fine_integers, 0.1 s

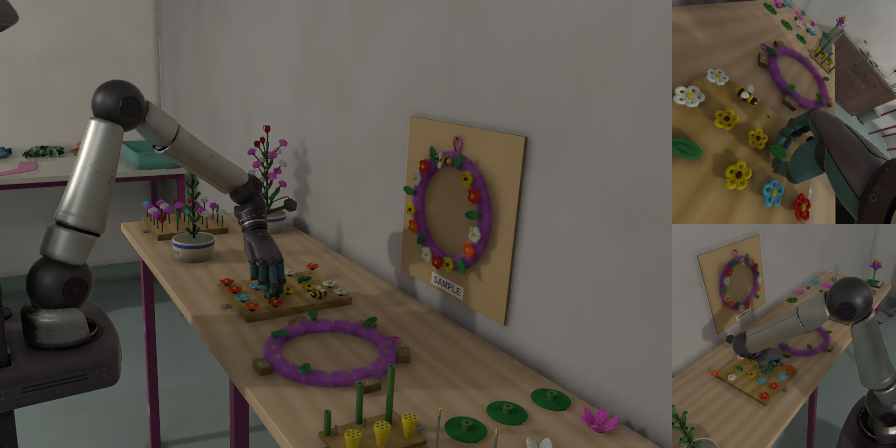R 489 -11 35, 0 0 -100, -6 -100 0, 20, tips 15 29 124, 24 64 125, 6 64 125, -10 40 66, -22 39 60. Base. Camera -92 -1206 557, 51 82 -26, 85 -52 3
48925,-1064,3542,-31391,884,-11,2035,1542,2876,12404,2381,6426,12522,583,6395,12533,-1028,3993,6574,-2170,3869,5982,0,0,0

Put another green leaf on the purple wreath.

48945,-1044,3332,-31412,983,26,1363,1542,3176,12404,2383,6024,12525,583,5896,12533,-1034,3990,6562,-2142,3865,5991,-17,8,0
